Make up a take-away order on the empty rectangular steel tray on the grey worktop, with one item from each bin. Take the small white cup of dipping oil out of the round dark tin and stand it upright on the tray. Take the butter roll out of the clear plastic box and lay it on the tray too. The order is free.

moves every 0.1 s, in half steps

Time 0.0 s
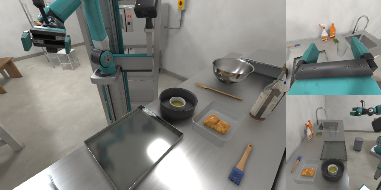C537 R423531354535507407410477464094e429493458

hold
R504502499500498506500
R510508496497496514500
R524516490494492528500
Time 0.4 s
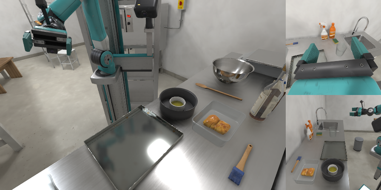C537 R425532354537508407413469462094e429493458

R537526486491488545500
R551534484487482561500
R562542481481474575500
R568544484478470580500
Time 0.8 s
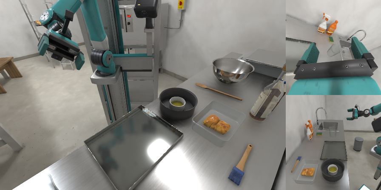C537 R437540350545518412445428457094e427494454

R569544488477470579500
R572544494474466579500
R572546496472464578500
R572546499470462575500
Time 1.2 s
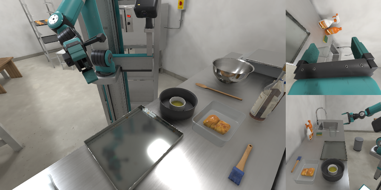C537 R453550348552530420506405469094e427494450

R572544502468460573500
R571542506467458572500
R571542509465456573500
R568540512465454568500
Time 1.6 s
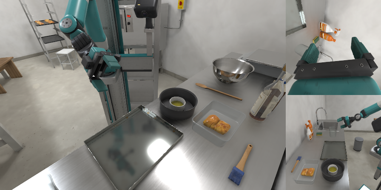C537 R468559349557541429561421504094e429494445

R569542516464452566500
R566540519463452565500
R568538523461450563500
R566540525460448562500
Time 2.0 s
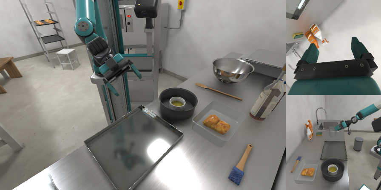C537 R483568354560550438580464548094e432495441

R563538527460446559500
R562536532460444559500
R559534532460444556500
R559534535457442553500
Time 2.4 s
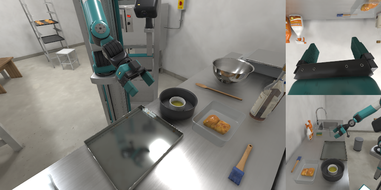C537 R497576360561559447556516581094e437496438

R559536537457442553500
R555532542456442552500
R552532542457440550500
R550532543457438550500
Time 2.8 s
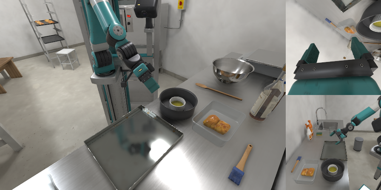C537 R509584369559566453502556583094e443497437

R550530543457438548500
R548528546457436545500
R543528547457436545500
R543526550457436545500
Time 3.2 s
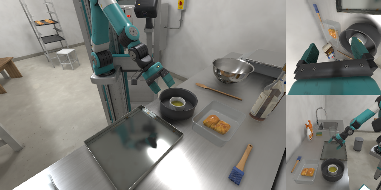C537 R519590379556572458446569548094e450499437

R541526550457436542500
R538524550457434542500
R538524553456434541500
R536522551457434539500
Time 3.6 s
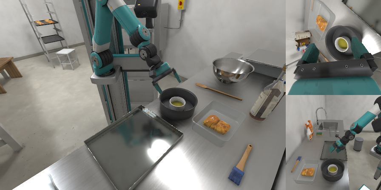C537 R528595391552576461416553490094e457500440

R533520554457432539500
R532522553457432539500
R535530553457432539500
R534538543461442532500
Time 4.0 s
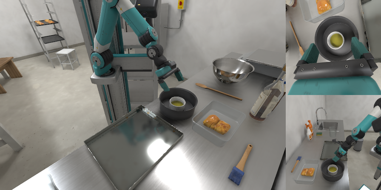C537 R535601402549578462425516436094e464502443

R532550530470452527500
R525548514480470517500
R517538503490486507500
R506522500499496501500
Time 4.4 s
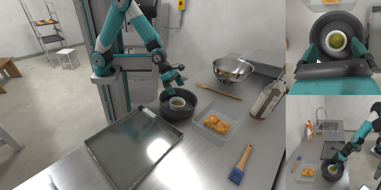C537 R540610404548579461438500422094e474507443

hold
hold
R500500500
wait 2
R500502500
R500510497
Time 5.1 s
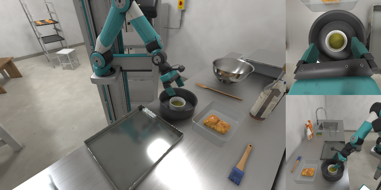C537 R540611404548579461437500422094e475508442

R501522496
R503540492
R506552489
R509550489
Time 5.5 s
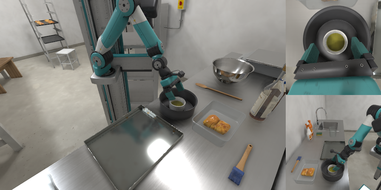C537 R540619403548579462437500422094e481513439

R509542492
R509534492
R509532492
R510530490
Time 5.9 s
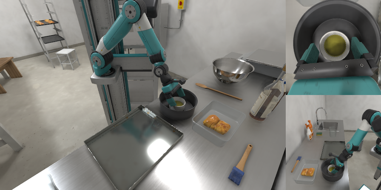C537 R542627401548579462437500422094e487519436

R509528492
R506522494
R506518497
R504510499
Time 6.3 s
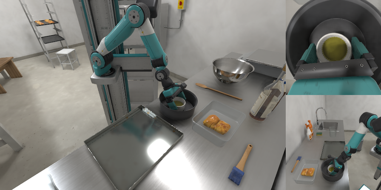C537 R544632399548579462437500422094e490523434

hold
R500500500
R500500500500500500460
R500500500500500500460
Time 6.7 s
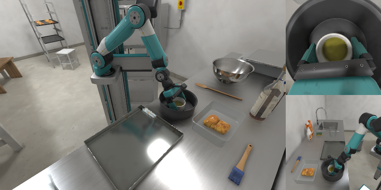C537 R544633399548579461437500422089e491523434

R500500500500500500460
R500500500500500500490
R500500500500500500490
R500500500500500500490
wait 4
R500488500
R500474500
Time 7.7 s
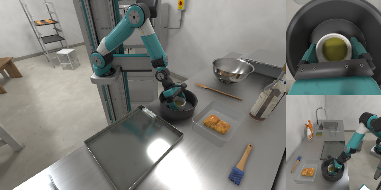C537 R544631399548579462437500422089e490523434

R500450500
R500430500
R499414499
R494414494
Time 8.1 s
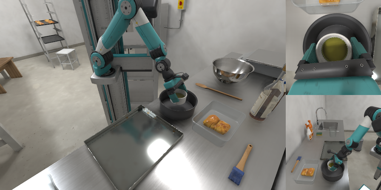C537 R544616399548579462437500422089e482514437

R482428484
R472450474
R471472473
R478488480
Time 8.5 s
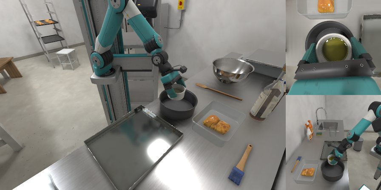C537 R539607394548579462437500422089e472507438

R490498490
R497498497
R500498500
hold
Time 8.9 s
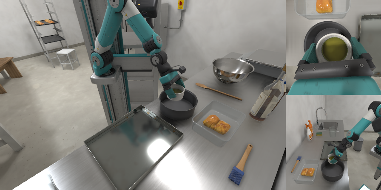C537 R538607393548579462437500422089e471507437

R499500499
R490500493500502500500
R480500483500506500500
R464500466500512500500
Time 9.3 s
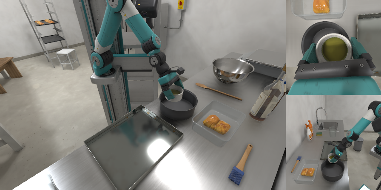C537 R535607391547579460435500424089e470507436

R445502450500518500500
R429502436500524500500
R422502429500526500500
R417502424500528500500
